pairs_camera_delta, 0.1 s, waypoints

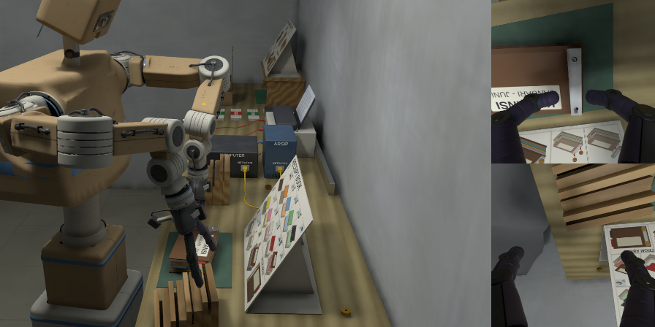R -88 217 1215, 32 90 31, 14 -37 92, 126, tips 0 -72 146, 0 72 147. L -139 174 1642, -1 93 38, 11 -37 92, 30, tips 0 23 130, 0 -24 131. Base. Camera 859, 2 -93 -37

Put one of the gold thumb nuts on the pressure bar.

R: position x=+0 y=+1 z=-1 rotation rx=-0.1 ry=+0.0 rz=+0.0 grip=-1 thumb thumb_x=+0 thumb_y=+0 thumb_z=+0 index index_x=+0 index_y=+0 index_z=+0 | L: position x=+1 y=-27 z=-12 rotation rx=-0.2 ry=-0.9 rz=+0.4 grip=-2 thumb thumb_x=+0 thumb_y=+0 thumb_z=+0 index index_x=+0 index_y=+1 index_z=+0 | base forward=+0 left=+0 turn_left=+0.0
